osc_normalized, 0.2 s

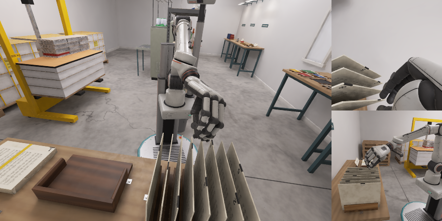R 724 -55 300, 53 -27 -81, 75 59 30, 14, tips 22 48 176, 30 84 178, 6 84 178, -18 85 173, -39 88 155. Camera 1087 -243 616, -85 15 -51, 14 99 5

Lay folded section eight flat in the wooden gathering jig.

[0.056, 0.055, -0.038, -0.097, 0.016, 0.214, 0.79, 0.000, 0.000, 0.000, 0.000, 0.000, 0.000, 0.000, 0.000, 0.000, 0.000, 0.000, 0.000, 0.000, 0.000, 0.000]
